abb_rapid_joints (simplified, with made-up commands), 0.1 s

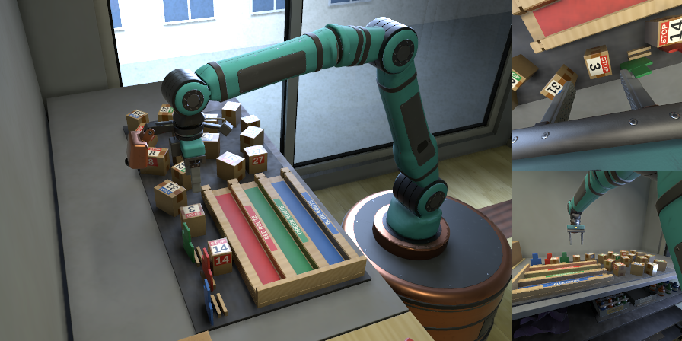R joints -25 20 76 0 84 10, 777 346 168, -1 0 -100, -26 97 0, 66. Camera 677 1324 852, -4 -83 -56, -100 5 0
MoveAbsJ [-25.3,19.8,76.0,0.5,84.4,10.1], v10, fine, tool0;
g_MoveTo 65.7;

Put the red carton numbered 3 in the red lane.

MoveAbsJ [-25.4,20.5,79.4,0.4,79.8,9.7], v300, fine, tool0;
